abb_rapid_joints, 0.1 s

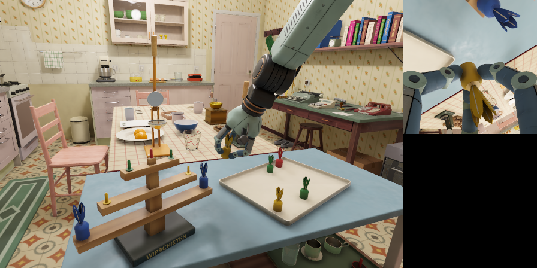R joints -10 21 112 30 11 -53, 538 133 939, 45 21 -87, 71 51 49, 20, tips 0 -19 146, 17 9 146, -14 8 146. Torso joints 252. Base. Camera -51 395 1177, 92 -28 -29, -29 -96 2
MoveAbsJ [-10.5,20.6,111.9,30.0,11.1,-52.6], vmax, fine, tool0;
g_MoveTo 20.1;
Set_thumb [0.0,-18.7,145.8];
Set_index [16.6,9.3,145.8];
Set_middle [-14.4,8.0,145.8];
Set_torso [252.2];
Set_base [0.0,0.0,0.0];

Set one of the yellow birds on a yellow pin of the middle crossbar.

MoveAbsJ [-15.3,16.7,114.4,24.4,12.3,-47.5], vmax, fine, tool0;
g_MoveTo 4.9;
Set_thumb [0.0,-8.7,140.8];
Set_index [2.6,3.3,138.8];
Set_middle [-0.4,1.0,137.8];
